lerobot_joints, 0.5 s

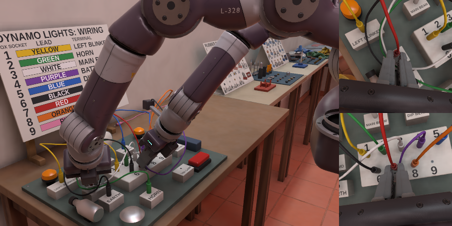R joints -47 63 21 57 116 -27 101, 530 181 67, 57 1 -82, 2 -100 -1, 10. L joints 29 58 22 70 69 36 52, 572 330 69, 46 -38 -80, -63 -78 0, 11. Torso joints 806. Base. Camera 40 727 468, 56 -75 -34, -80 -60 0
{"right_j1.pos": -47.0, "right_j2.pos": 63.4, "right_j3.pos": 20.7, "right_j4.pos": 57.2, "right_j5.pos": 116.4, "right_j6.pos": -26.9, "right_j7.pos": 101.5, "right_grip.pos": 11, "left_j1.pos": 28.7, "left_j2.pos": 57.8, "left_j3.pos": 22.2, "left_j4.pos": 69.7, "left_j5.pos": 69.3, "left_j6.pos": 36.1, "left_j7.pos": 52.4, "left_grip.pos": 11, "t1.pos": 805.7, "forward.pos": 0.0, "left.pos": 0.0, "turn_left.pos": 0.0}

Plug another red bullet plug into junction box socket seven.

{"right_j1.pos": -47.0, "right_j2.pos": 63.4, "right_j3.pos": 20.6, "right_j4.pos": 57.1, "right_j5.pos": 116.2, "right_j6.pos": -27.0, "right_j7.pos": 101.6, "right_grip.pos": 0, "left_j1.pos": 28.7, "left_j2.pos": 60.2, "left_j3.pos": 22.2, "left_j4.pos": 67.8, "left_j5.pos": 69.6, "left_j6.pos": 35.8, "left_j7.pos": 51.8, "left_grip.pos": 0, "t1.pos": 805.5, "forward.pos": 0.0, "left.pos": 0.0, "turn_left.pos": 0.0}
